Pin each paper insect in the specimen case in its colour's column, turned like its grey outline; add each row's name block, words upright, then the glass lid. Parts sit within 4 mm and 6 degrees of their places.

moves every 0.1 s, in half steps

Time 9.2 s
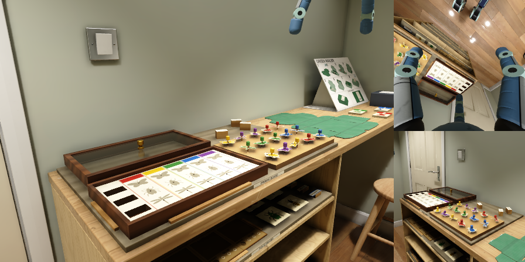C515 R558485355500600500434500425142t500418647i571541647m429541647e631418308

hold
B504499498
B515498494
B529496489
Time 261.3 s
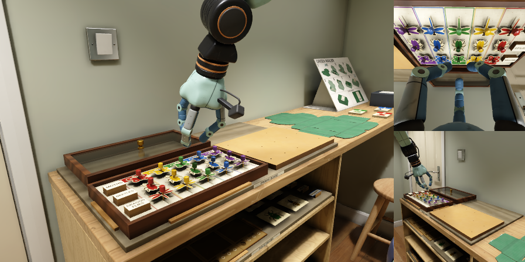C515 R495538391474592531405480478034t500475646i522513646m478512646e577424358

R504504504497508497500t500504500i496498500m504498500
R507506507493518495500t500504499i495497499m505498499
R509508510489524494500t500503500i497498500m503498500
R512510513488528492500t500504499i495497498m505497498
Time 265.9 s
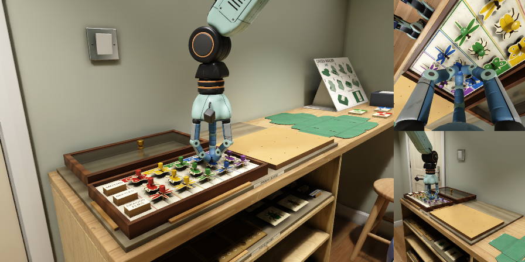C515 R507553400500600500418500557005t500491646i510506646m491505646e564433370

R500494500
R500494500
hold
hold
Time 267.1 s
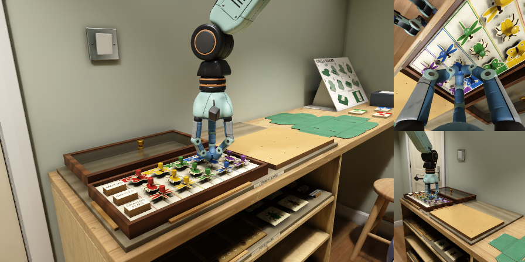C515 R507552400498600500414498551005t500491646i511506646m491505646e566432370

R503500500500492503500
R503504500
R501508501500498500500
R501510501
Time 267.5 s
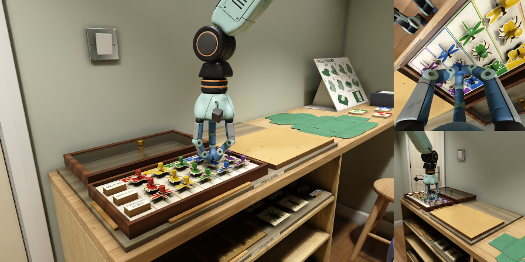C515 R507553400497600500412498548005t500491646i511506646m491505646e566432370

R503508500
R501504499
Rt500510495i487492492m514493492
Rt500503499i495497498m505498498
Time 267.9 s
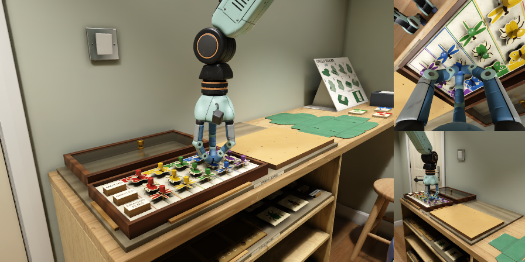C515 R507554400497600500412498548005t500491646i511506646m491505646e565432370

Rt500499500i501500500m499500500
Rt500497500i503502500m497502500
Rt500497499
hold
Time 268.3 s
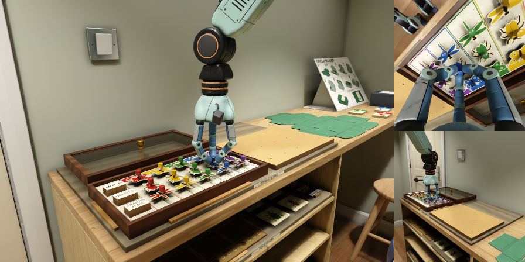C515 R507554400497600500412498548011t500488646i513507646m489507646e565432370

Rt500498500m498501500
Rt500497500m498501500
Rt500498501
Rt500498501i500500501
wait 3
R500492500
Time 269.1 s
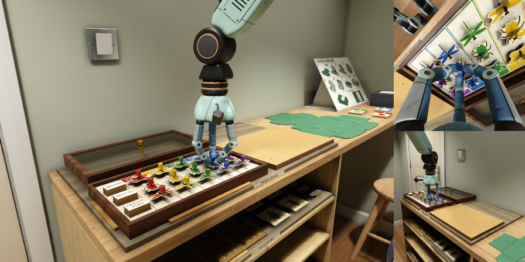C515 R507554400497600500412498548016t500484647i514508647m486508646e565432370

R500484500
R497470497
R493458495501498501500t500494500i505503500m494503501
R488458489508486500500t500491500i508505500m492504501
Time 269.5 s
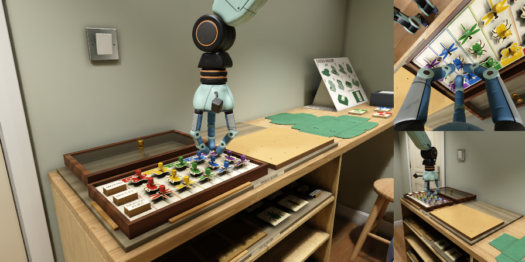C515 R506547400496600501411496546022t500481647i516509647m484509647e568430368

R482464486518470500500i507504500m493504500
R477472480525458501500
R473478476529452506500
R473482476529452509500
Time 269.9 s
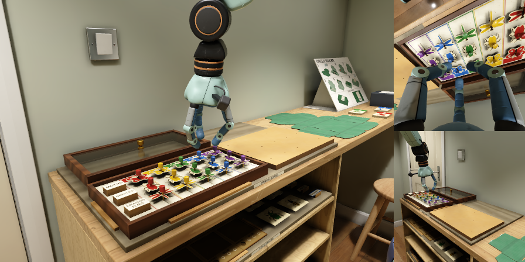C515 R502541396493598516402489519034t500475647i521512647m479512646e572427362

R473486476529452512500
R477488478523456511500
R481490482519464510500
R488494489512478508500
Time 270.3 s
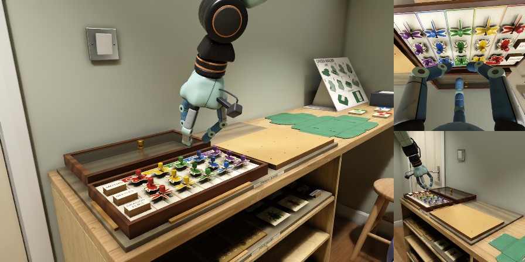C515 R496538391476592530403481482034t500475647i521512647m478512646e576425358

R495498494507488505500
R499498499
hold
R500500500
hold
Rt500504500i497498500m503498500
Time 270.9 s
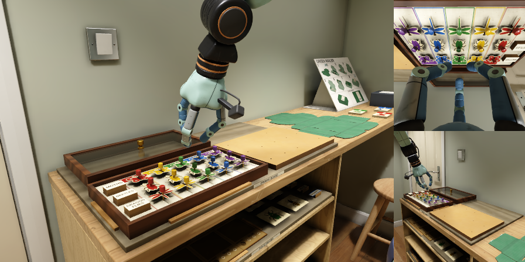C515 R496538391474591531404480479034t500475647i522512647m478512646e577424358

R504504504496508498500t500504499i494497498m505497499
R507506507493516495500t500503500i497498500m503498500
R509508510491522492500t500505499i494496498m506497498
R511510512488526492500t500499500i501500500m499500500
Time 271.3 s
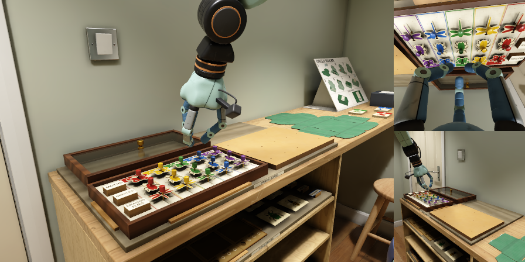C515 R497539392479593530403482487026t500479646i518510646m482510646e575425359

R512512513485530492500t500499501i501501501m499501501
R512510513485532492500
R512510513486530494500
R515512514486530494500
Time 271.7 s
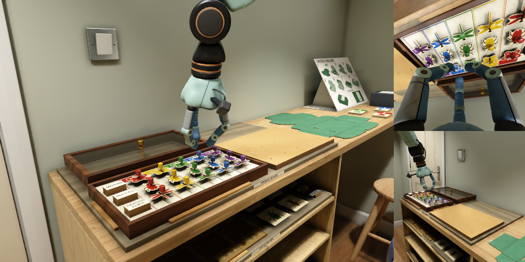C515 R500542395492597522402488515027t500478647i518510647m482511647e571427361

R515512514485532495500
R513512515483532496500
R513512515483530496500
R513512515485530498500
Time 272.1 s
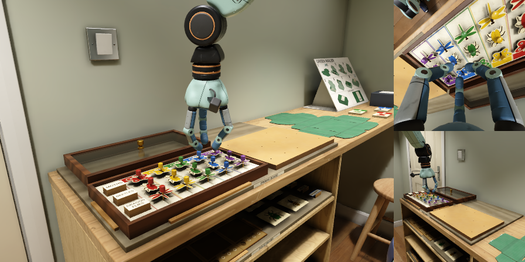C515 R504544398499599510408495538027t500478647i518511647m482511647e568429365

R514512512486530499500
R512510511487526501500
R508506509490518501500
R505504506494510500500
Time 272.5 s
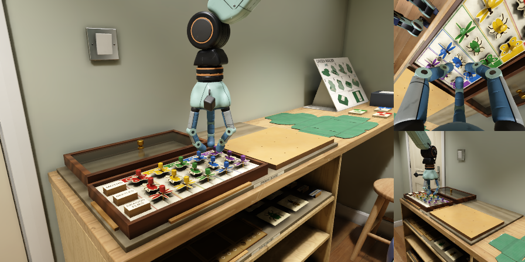C515 R506546400500600501417499555027t500478647i518511647m482511647e567430368

hold
hold
hold
R500508500
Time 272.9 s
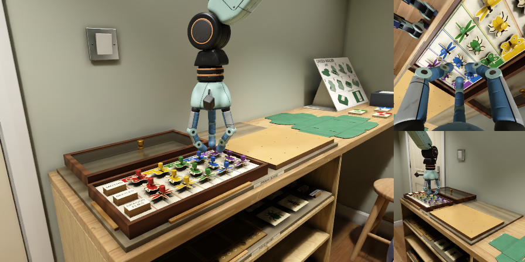C515 R506547400500600500418500557027t500478647i518511647m482511647e567431368

R501516499
R501522499
R501524499
R500522500
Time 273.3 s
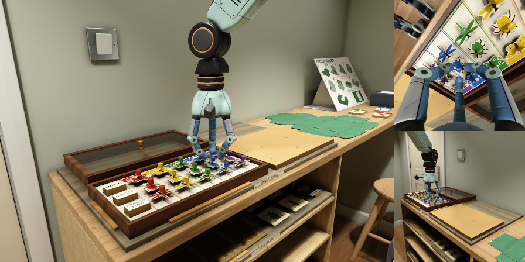C515 R507552400500600500418500557027t500478647i518511647m482511647e565432369

R500518500
R500510500
hold
hold
Rt500506500i495497500m505497500
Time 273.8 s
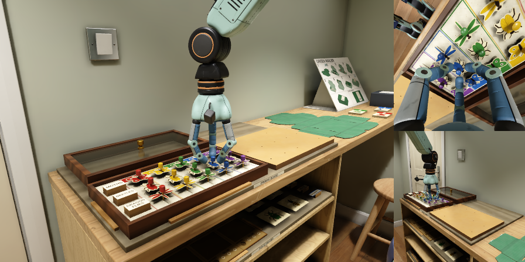C515 R507553400500600500418500557026t500479647i518511647m482511647e564433370

hold
Rt500506500i495497500m505497500
Rt500506499i494497499m505497499
Rt500506500i495497500m505497500
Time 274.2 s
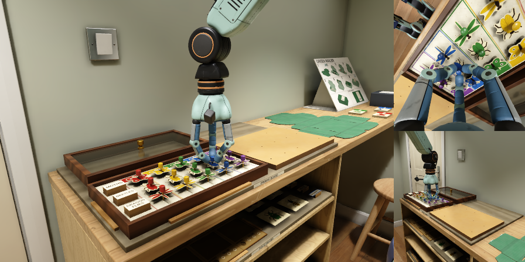C515 R507553400500600500418500557013t500486647i512507647m487508647e564433370

Rt500506500i495497500m505497500
Rt500501500i499499500m501499500
Rt500506496i492495495m507495495
Rt500511493i485491490m514491490
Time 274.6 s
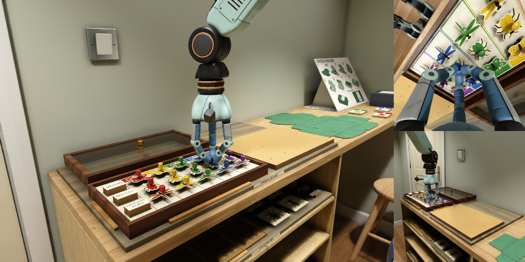C515 R507553400500600500418500557007t500489647i510506647m490506647e564433370

Rt500515491i481489486m519489487
Ri482490487m518490488
hold
Ri483490488
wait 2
R500498500
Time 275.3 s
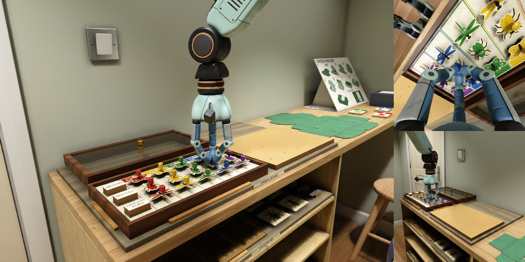C515 R507553400500600500418500557005t500490646i509505646m490506646e564433370

R500496500
R500494500
R500494500
R500494500
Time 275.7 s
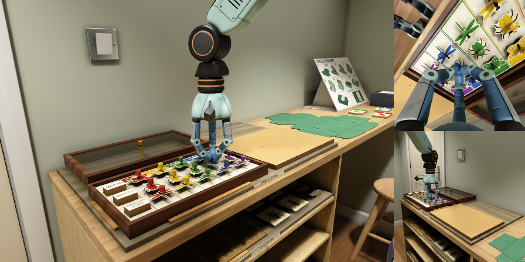C515 R507552400500600500418500557005t500490646i509505646m490506646e565432370

hold
hold
hold
R500500500501500499500
R499502499503500497500
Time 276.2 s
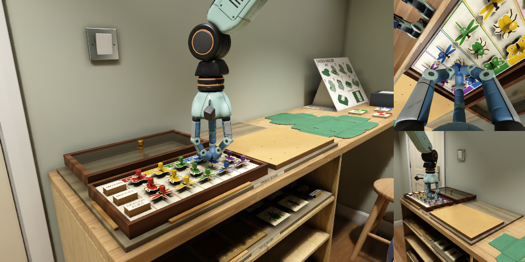C515 R507552400500600500418500557005t500490646i509505646m490506646e565432370

R499506499
R501508499
R503508500
R503508500
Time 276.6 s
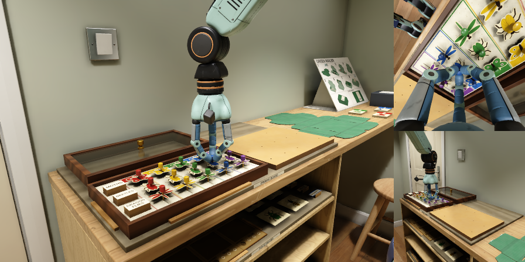C515 R507553400501600501418500557005t500490646i509505646m490506646e564433370

hold
Rt500510494i487493492m514493491
Rt500504499i495497498m505497498
Rt500499500i501500500m499500500
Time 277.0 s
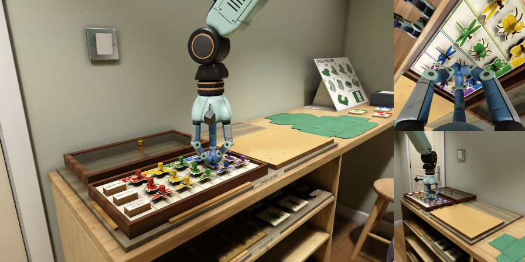C515 R507554400501600501418500557007t500489646i509506646m489506646e564433370

Rt500497500i503501500m497501500
Rt500496500i503502500m497502500
Rt500497500
Ri502501500m499501500
Rt500499500i502501500
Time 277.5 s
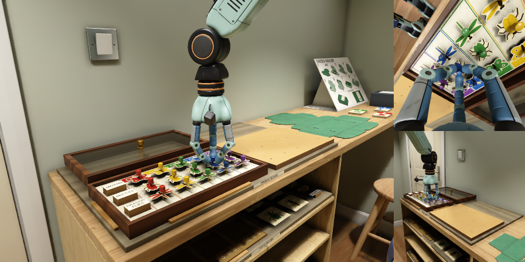C515 R507554400501600501418500557015t500485646i513508646m486508646e564433370

Rt500499500
Rt500499500m499500500
Rt500499500
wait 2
R500492500
R500480500t500494500i506503500m495504500
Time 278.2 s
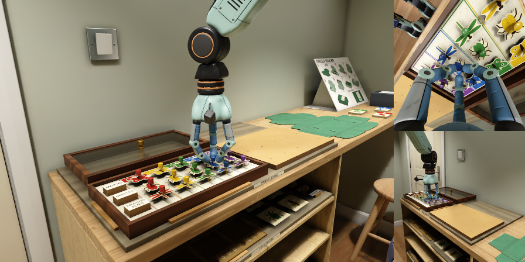C515 R507553400501600501418500557017t500484646i514508646m485508646e564433370

R497468497t500491500i508504500m493505500
R492458494501496499500
R486458491508482500500
R482466486518466502500
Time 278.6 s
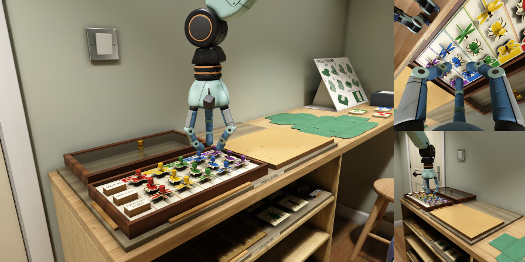C515 R505544398500600506413497549033t500475646i521512646m479512646e568430367

R480476480524454503500
R477480478527446506500
R476484476526444509500
R477486478526444511500
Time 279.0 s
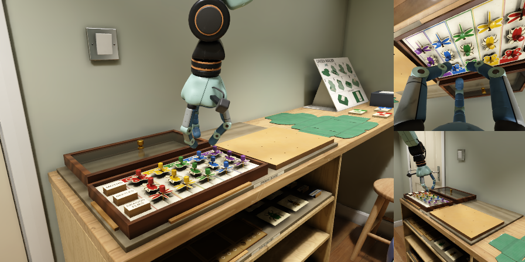C515 R499540394489596524401487509034t500475646i522512646m479513646e572427361

R478488479522450513500
R481490482518456511500
R488492489512472508500
R495496494505486506500
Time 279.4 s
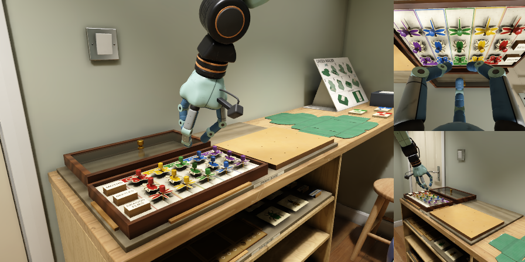C515 R496538391475592531404480480034t500475646i522512646m479513646e576424358

R497498497503494503500
R500500500
hold
hold
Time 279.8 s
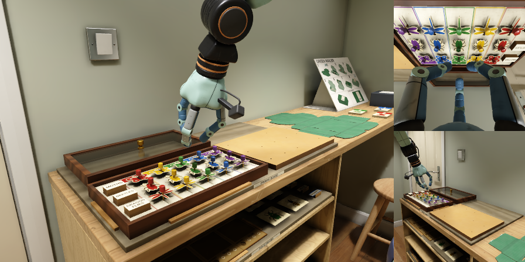C515 R495538391474591531405480478034t500475646i522512646m479513646e577424358

R495502507497502500500
R486502515496504498500
R472502528493508495500
R458502540491512492500
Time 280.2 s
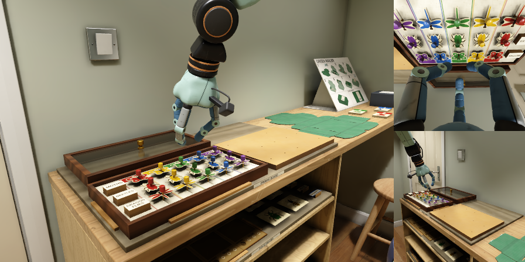C515 R491538395477593528403481483034t500475646i522512646m479513646e573426359

R445504555488514489500
R435504566484516488500
R430504571482518489500
R430506571482520489500
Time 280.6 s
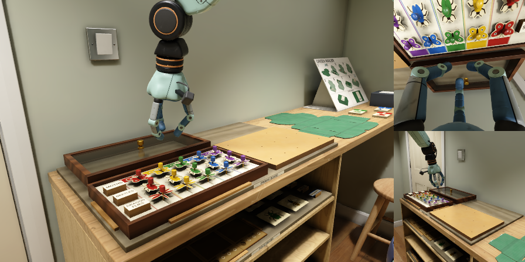C515 R477539409489598518401489498034t500475646i522512646m479513646e558435368

R428506573482520489500
R427504574482518492500
R431504570483518493500
R440504562485516495500
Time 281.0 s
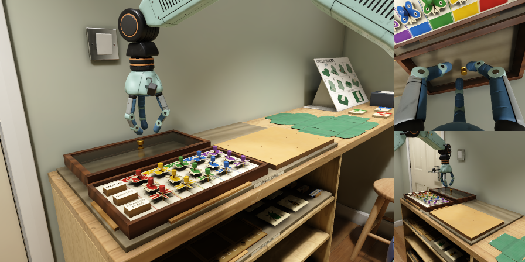C515 R464540422498600506401497511034t500475646i522512646m479513646e541456379

R454502547489512497500
R466500534493508498500
R479500519497504500500
R491500508
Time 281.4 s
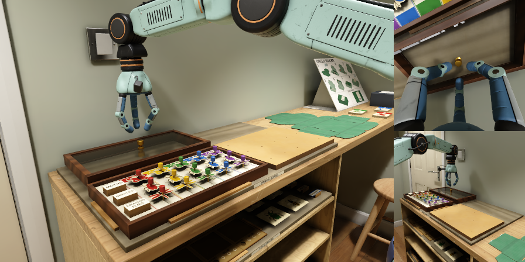C515 R457541429501600499402501518034t500475646i522512646m479513646e532475386

R497498503501502501500
R499498501
R499498501500500500500
hold
